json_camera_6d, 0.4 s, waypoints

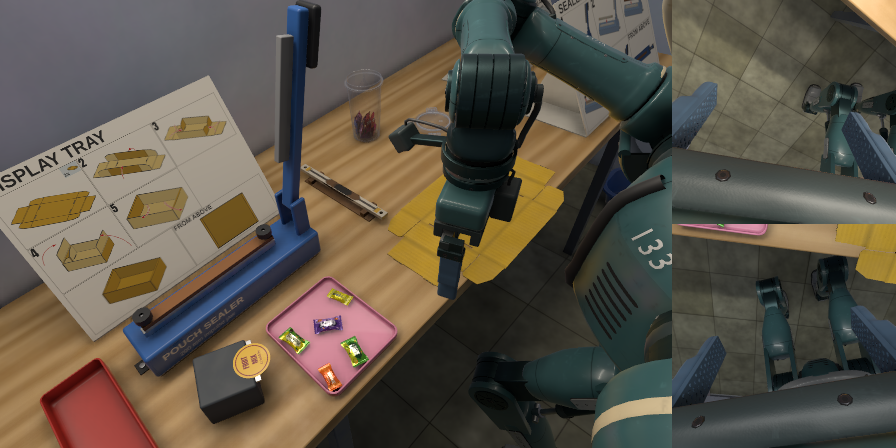R 151 32 525, 10 70 71, 44 -67 60, 110. L -68 308 356, 10 70 71, 44 -67 60, 110. Base. Camera 630, -9 -70 -71
{"right": {"position": [0.151, 0.032, 0.525], "rotation": [-0.893, -0.253, 0.371, 0.439, -0.667, 0.601], "gripper": 0.110}, "left": {"position": [-0.068, 0.308, 0.356], "rotation": [-0.893, -0.255, 0.371, 0.439, -0.668, 0.600], "gripper": 0.110}, "base": [0.000, 0.000, 0.000]}

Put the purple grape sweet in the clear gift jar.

{"right": {"position": [0.152, 0.032, 0.525], "rotation": [-0.893, -0.254, 0.371, 0.439, -0.667, 0.602], "gripper": 0.110}, "left": {"position": [-0.068, 0.308, 0.355], "rotation": [-0.893, -0.254, 0.371, 0.440, -0.667, 0.601], "gripper": 0.110}, "base": [0.043, -0.001, 0.135]}
